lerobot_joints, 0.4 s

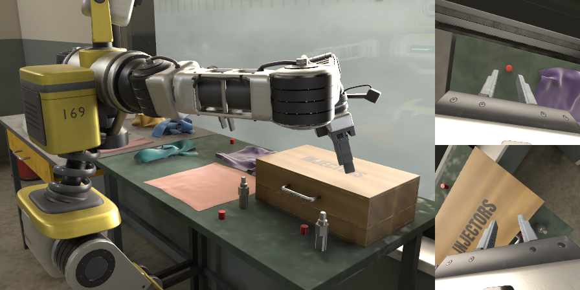R joints 108 82 -106 119 -103 87 -102, 399 -399 915, 22 -19 -96, -65 -76 0, 44. L joints 81 35 -85 57 77 -69 23, 640 290 832, 31 1 -95, 0 -100 -1, 40. Torso joints 341. Base. Camera -343 -896 1207, 59 76 -28, 78 -62 -1
{"right_j1.pos": 108.2, "right_j2.pos": 81.8, "right_j3.pos": -105.5, "right_j4.pos": 118.6, "right_j5.pos": -103.2, "right_j6.pos": 87.3, "right_j7.pos": -102.5, "right_grip.pos": 40, "left_j1.pos": 80.9, "left_j2.pos": 35.2, "left_j3.pos": -85.5, "left_j4.pos": 57.2, "left_j5.pos": 76.5, "left_j6.pos": -68.8, "left_j7.pos": 23.4, "left_grip.pos": 36, "t1.pos": 340.8, "forward.pos": 0.0, "left.pos": 0.0, "turn_left.pos": 0.0}

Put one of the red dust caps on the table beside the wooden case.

{"right_j1.pos": 107.8, "right_j2.pos": 64.4, "right_j3.pos": -109.2, "right_j4.pos": 101.1, "right_j5.pos": -100.9, "right_j6.pos": 81.7, "right_j7.pos": -101.5, "right_grip.pos": 39, "left_j1.pos": 80.9, "left_j2.pos": 35.2, "left_j3.pos": -85.4, "left_j4.pos": 57.2, "left_j5.pos": 76.5, "left_j6.pos": -68.8, "left_j7.pos": 23.4, "left_grip.pos": 36, "t1.pos": 340.8, "forward.pos": -0.1, "left.pos": 0.0, "turn_left.pos": 0.0}
